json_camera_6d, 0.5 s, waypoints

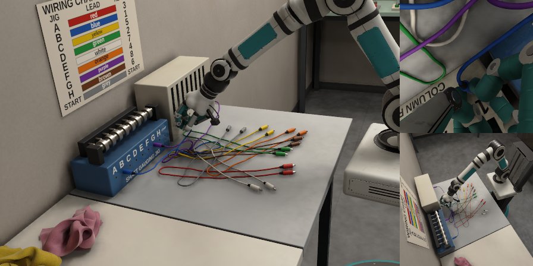R -54 -23 1476, -52 69 51, -78 -62 5, 17, tips 0 28 100, 26 -8 108, 11 2 139, -11 1 138, -26 -9 108. Camera 666, -8 -90 -43
{"arm": {"position": [-0.054, -0.023, 1.476], "rotation": [-0.352, 0.370, -0.860, -0.780, -0.623, 0.051], "gripper": 0.017, "thumb": [0.000, 0.028, 0.100], "index": [0.026, -0.008, 0.108], "middle": [0.011, 0.002, 0.139], "ring": [-0.011, 0.001, 0.138], "little": [-0.026, -0.009, 0.108]}}

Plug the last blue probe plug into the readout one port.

{"arm": {"position": [-0.064, -0.025, 1.480], "rotation": [-0.359, 0.334, -0.872, -0.734, -0.678, 0.042], "gripper": 0.002, "thumb": [0.000, 0.028, 0.100], "index": [0.026, -0.008, 0.108], "middle": [-0.007, 0.000, 0.131], "ring": [0.007, 0.002, 0.131], "little": [-0.026, -0.009, 0.109]}}
